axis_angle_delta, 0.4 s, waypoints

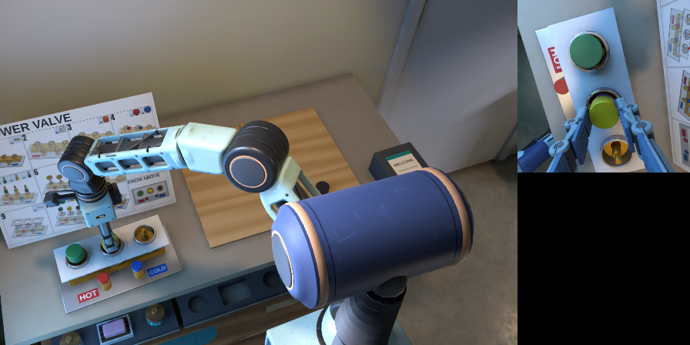R 433 415 119, 0 0 -100, 100 4 0, 35. Base. Camera -262 390 1193, 55 -27 -79, -39 -92 5

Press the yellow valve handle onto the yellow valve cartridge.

gripper: 4.9
base: 0.0 0.0 0.0
